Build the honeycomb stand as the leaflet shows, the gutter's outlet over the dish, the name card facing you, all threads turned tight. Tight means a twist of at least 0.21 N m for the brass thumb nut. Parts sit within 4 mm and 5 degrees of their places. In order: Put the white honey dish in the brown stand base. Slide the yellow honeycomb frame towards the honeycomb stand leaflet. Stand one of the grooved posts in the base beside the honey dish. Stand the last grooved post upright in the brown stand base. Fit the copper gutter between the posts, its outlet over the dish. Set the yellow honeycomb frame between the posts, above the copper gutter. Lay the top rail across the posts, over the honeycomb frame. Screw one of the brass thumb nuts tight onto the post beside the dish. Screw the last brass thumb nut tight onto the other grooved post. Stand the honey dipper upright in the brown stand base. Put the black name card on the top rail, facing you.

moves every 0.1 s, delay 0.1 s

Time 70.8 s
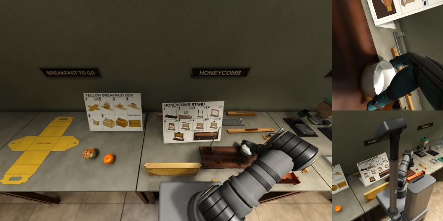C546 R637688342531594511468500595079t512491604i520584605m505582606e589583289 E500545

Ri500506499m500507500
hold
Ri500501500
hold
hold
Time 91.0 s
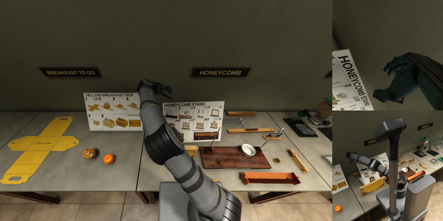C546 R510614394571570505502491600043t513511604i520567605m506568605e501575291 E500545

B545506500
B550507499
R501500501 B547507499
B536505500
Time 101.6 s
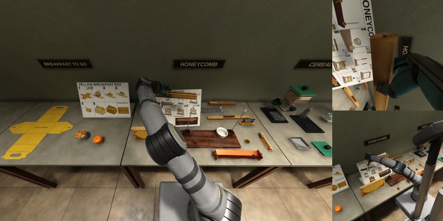C546 R508611392571571505502491600024t513523604i521559605m506560605e502574289 E500545

R483500471
R476500461500500498500
R471502453499500497500
R470508450
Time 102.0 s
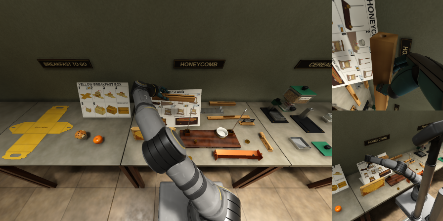C546 R503611384571570505502491600024t513523604i521559605m506560605e501571283 E500545

R470516450499500497500
R473527455
R476537460499500498500
R480547466
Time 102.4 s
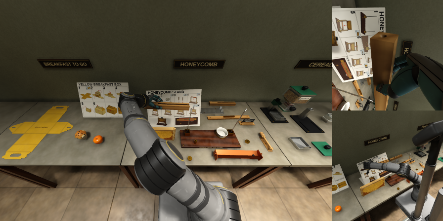C546 R495614371573568505501492600024t513523604i521559605m506560605e499569273 E500545

R483556471499500499500
R485561474499500499500
R486564476
R486564476500501499500
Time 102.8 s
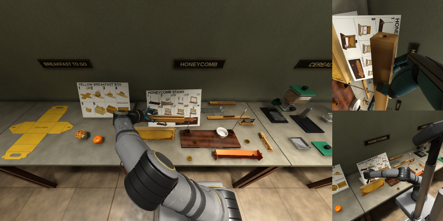C546 R487632359574567504501492600024t513523604i521559605m506560605e494572269 E500545

R486565476500501499500t504531486
R486565476500500499500
R486565476499500499500
R487564476499500499500
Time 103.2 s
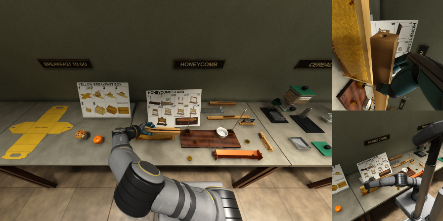C546 R483652351575566504501492600024t514523604i521559605m506559605e487581267 E500545

R487564477e481540495
R489562479
R490558483
R493550487500500500500
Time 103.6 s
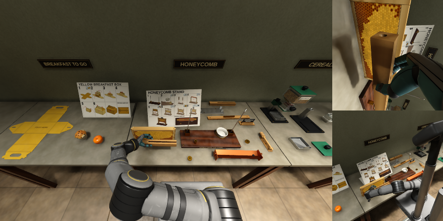C546 R478672344576565504501493600024t514523604i521559605m506559605e481594266 E500545

R495541491
R498529495
R499520498
hold
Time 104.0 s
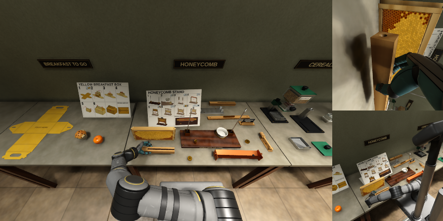C546 R476686341576565504501493600024t514523604i521559605m506559605e478604266 E500545

R501505500
hold
hold
hold
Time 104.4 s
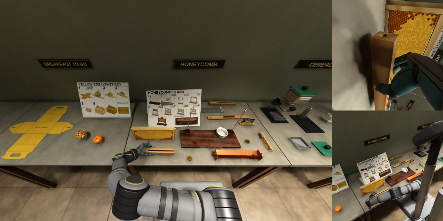C546 R476690340576565504501493600024t514523604i521559605m506559605e477606266 E500545

R500502501499499499500
R500504501
R500508501498498499500
R500510501
R501511501
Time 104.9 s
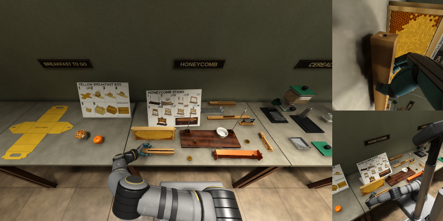C546 R476691340577564504500494600024t514523604i521559605m506559605e477607267 E500545

R501510501
hold
hold
hold
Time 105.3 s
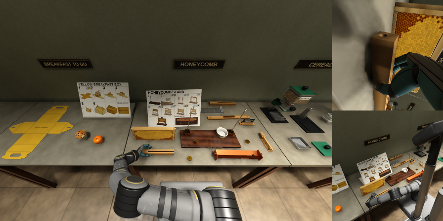C546 R476694341577564504499495600024t514523604i521559605m506559605e477609268 E500545

R501500500
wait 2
Rt501517494i499492498m499491497
Rt501500500i500499500m500499500
Rt500499500i500501500m500501500
Rt500499500i500502500m500502500
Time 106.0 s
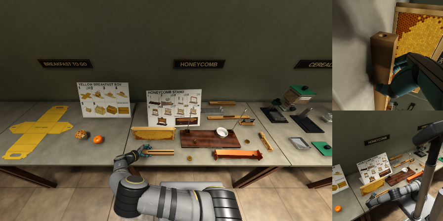C546 R476695341577564504499495600025t514521604i521559605m506560605e477609268 E500545

Rt500499500i500502500m500502500
Rt500498500i500503500m500503500
Rt499490500i500508500m500508500
hold
Rt499493500i499504500m499503500
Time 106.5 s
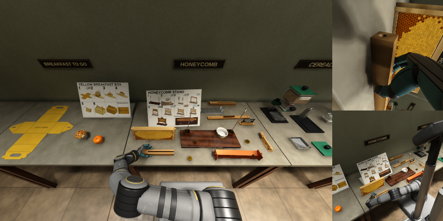C546 R476695341577564504499495600034t514517604i521564605m506564605e477609268 E500545

Rt499498500
R499498500
R496496500
R492492500
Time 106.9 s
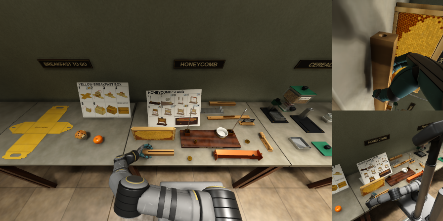C546 R476694341577564504499495600044t513511605i520568605m505568605e477609268 E500545

R488488500500500501500
R486484500499500503500t500496500i500504500m500504500
R487480500499500507500
R493479500499500511500
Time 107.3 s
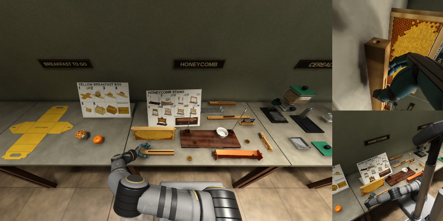C546 R473692340576564504499495600044t513511605i520568605m505568605e477608268 E500545

R500479500499499516500
R508481501499499520500
R514483501499499523500
R519484501499500525500
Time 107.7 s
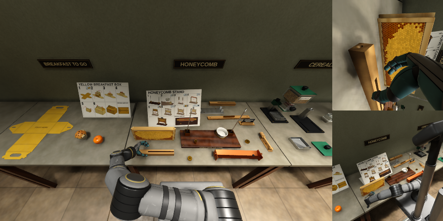C546 R471686340566575504499496600052t513507605i520572605m505571605e479598266 E500545

R521485500498500527500
R523485500498500527500
R523486500498500527500
R523486500499500527500
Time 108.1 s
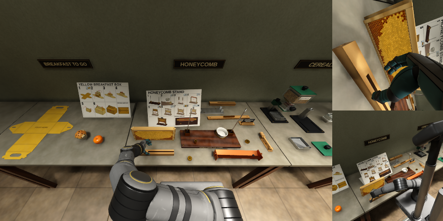C546 R476681341542591503500497600052t513507605i520572605m505571605e485584263 E500545

R523487501499500527500
R521489501499500526500
R520492501498500524500
R517497501498500521500
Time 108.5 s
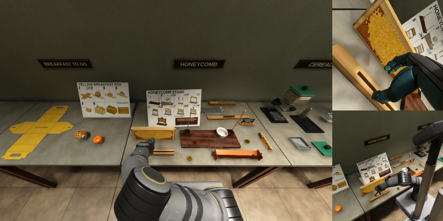C546 R482678341515599502500498600052t513507605i520572605m505571605e492574262 E500545

R514501501499500517500
R510505501499500512500
R506507500500500507500
R503507500500500504500
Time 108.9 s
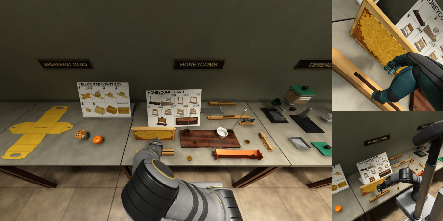C546 R485677341494600500501500600052t513507605i520572605m505571605e495571264 E500545

hold
hold
hold
R501500501
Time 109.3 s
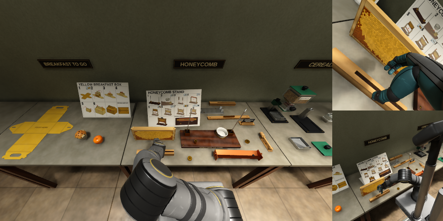C546 R486679341491600500501500600052t513507605i520572605m505571605e494572265 E500545

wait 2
R501505501
R500512501
R499522501
R498530501
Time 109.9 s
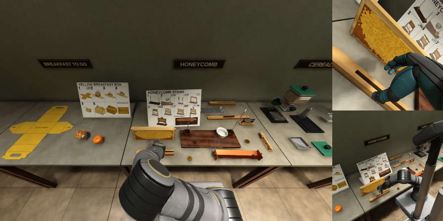C546 R486681341491600500500500600052t513507605i520572605m505571605e493573265 E500545

R498532501
R498530501t500503500i500497500m500497500
R499524501t500505500i500495500m500495500
R499517500t500505500i500495500m500495500
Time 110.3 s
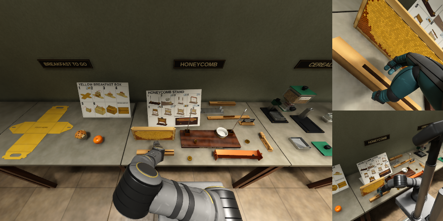C546 R485691341491600500501500600049t513508605i520570605m505570605e487582267 E500545

R500510500t500505500i500495500m500495500
Rt499500500i500499500m500499500
Rt500509499i500495500m500495499
Rt500501500i500498500m500497500
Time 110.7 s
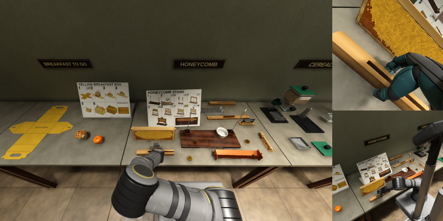C546 R484694341491600500501500600040t513513605i520566605m505566605e484586267 E500545

Rt500506500i500493500m500492500
Rt500509500i500490500m500495500
Rt500506500i500495500m500495500
Rt500499500i500498500m500500499
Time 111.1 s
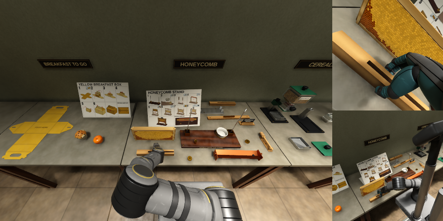C546 R484694341491600500501500600027t513519605i520558606m505559605e484586267 E500545

Rt501513496i499494498m500493497
Rt503527490i498486496m499486495
Rt504537483i498482493m499482492
R501499501t504535484i498482494m499483493
Rt504535484i498481493m500482492
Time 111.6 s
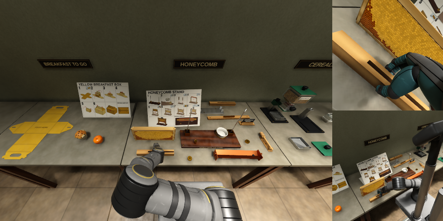C546 R484694341491600500500500600024t513521604i520558605m505558605e484586267 E500545

hold
hold
R501496500t504533485i497482494m498483493
R501491500t504532486i497483495
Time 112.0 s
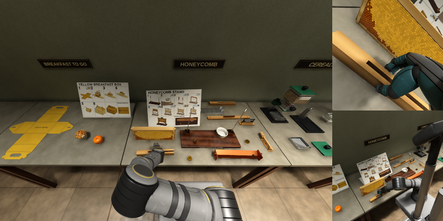C546 R484694341491600500501500600024t513521604i521557605m507558605e484586267 E500545

R501484500t504531487i497484495m498484494
R502477501499500499500
R505467503499500497500t504530488m499485494
R509458505500500495500t504529488i498484495
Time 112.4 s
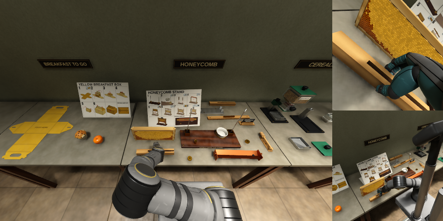C546 R484691341491600500500500600024t513521604i520557605m505558605e486582267 E500545

R516451508500500491500t504528489i498485495m500485494
R522446510500500488500
R529443513500500484500t503528489m500486495
R534440515500500481500
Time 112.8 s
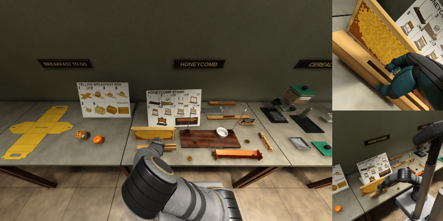C546 R487679342497600500500500600024t513521604i520557605m505558605e496570266 E500545

R536439517500500479500e546469499
R538438518500500478500
R538438519500500478500
R539438519500500477500t502527490
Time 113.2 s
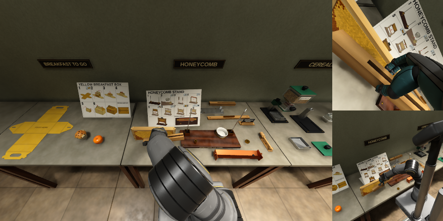C546 R499658347520598500500500600024t513521604i520557605m506558605e510559265 E500545

R538438518500500477500
R539439518500500477500
R540440518500500478500i498486496m499487495
R542443518500501478500
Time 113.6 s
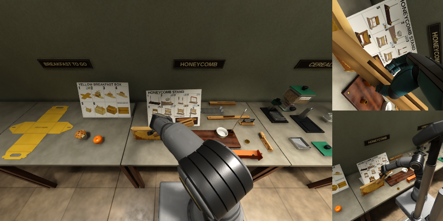C546 R512638353543590500500500600024t513521604i520557605m506557605e521554265 E500545

R546448517500501479500
R550453516500500479500
R556461515500500481500
R562467515500500482500
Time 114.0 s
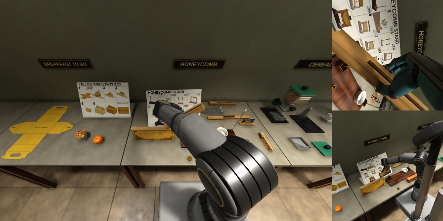C546 R526621358562578500500500600024t513521604i520558605m505558605e529553266 E500545

R566472514500500482500
R569475514500500482500
R569476513500500483500
R570477513500500483500
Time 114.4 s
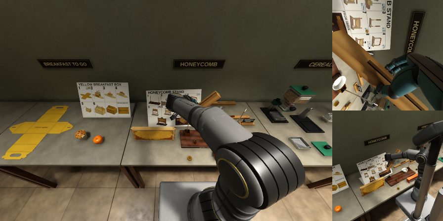C546 R546611363576564500500500600024t513521604i520558605m505558605e537551267 E500545

R569477513500500483500
R570477513501500483500
R570477513501500483500
R570477513500500483500
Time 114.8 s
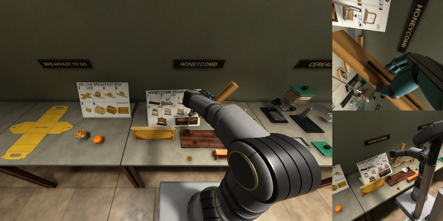C546 R568603367587550500500500600024t513521604i520558605m505558605e541551268 E500545

R570477513500500483500
R569477514500500483500
R570478514500500483500
R569479514500499484500
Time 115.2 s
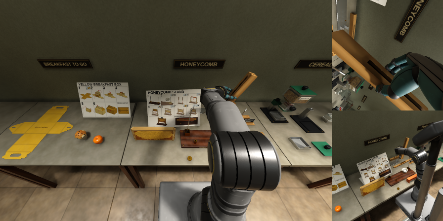C546 R591595371594533499501500600024t513521604i520558605m505558605e531553272 E500545

R565485513500499485500
R557491511499499487500
R546500509499500490500
R534505507500500493500
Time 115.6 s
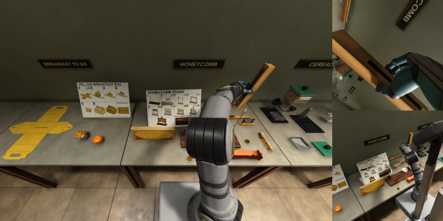C546 R609589374598518500500499600024t513521604i520558605m505558605e525558285 E500545

R522508505500500495500
R512509502
R505507501
hold
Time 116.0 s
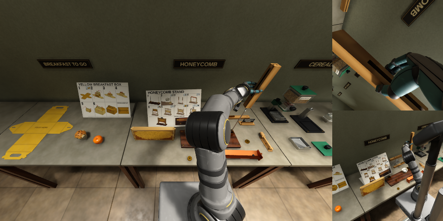C546 R620590376600509499501500600024t513521604i520558605m505558605e527561291 E500545

hold
hold
hold
R500501500500499500500
R500503500500498499500
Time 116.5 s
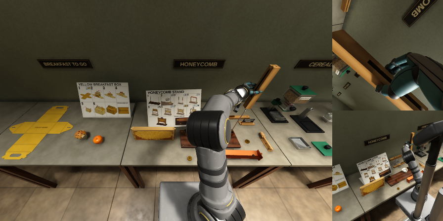C546 R621592376600509500500500600024t513521604i520558605m505558605e527561292 E500545

R500506500
R501509500499498499500
R500512501
R500513501
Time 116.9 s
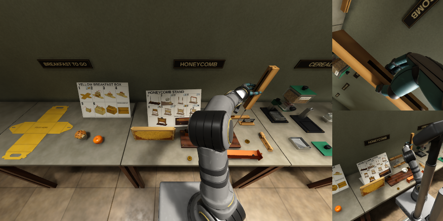C546 R620593376600508501499500600024t513521604i520558605m505558605e528561291 E500545

R500513500
R500511500
R501508500
R501504500
